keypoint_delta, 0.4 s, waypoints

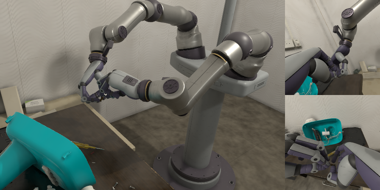R -110 485 792, 51 74 -44, -81 23 -55, 0, tips 18 38 113, 24 63 114, 5 36 98, -11 31 88. L -93 441 787, -55 73 40, 73 66 -18, 1, tips 17 -42 137, 23 -59 137, 6 -61 138, -11 -28 75. Camera 1340, 3 49 87, 100 -5 0

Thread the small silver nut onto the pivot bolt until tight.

R500500500t500504500i500493500m500500500r500500499 L500500500497497501503503499t498494498i500500501m500505497r500500499
